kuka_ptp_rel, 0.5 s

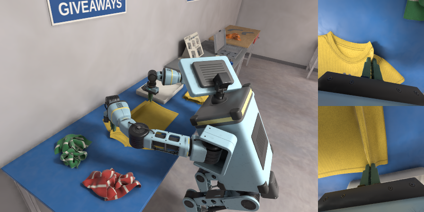R joints 125 23 -90 55 90 -90 -58, 680 -214 843, 3 0 -100, 100 1 3, 3. L joints 123 23 -85 55 86 -92 -58, 680 219 842, 2 1 -100, 100 1 2, 4. Torso joints 304. Base. Camera 0 958 1694, 38 -74 -56, -86 -50 8

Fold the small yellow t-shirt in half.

R: PTP_REL {A1 6.80, A2 3.26, A3 0.70, A4 6.92, A5 -1.91, A6 1.74, A7 4.05}
R: GRIP(0.0)
L: PTP_REL {A1 6.29, A2 2.95, A3 1.02, A4 6.72, A5 -2.33, A6 1.37, A7 3.43}
L: GRIP(0.0)
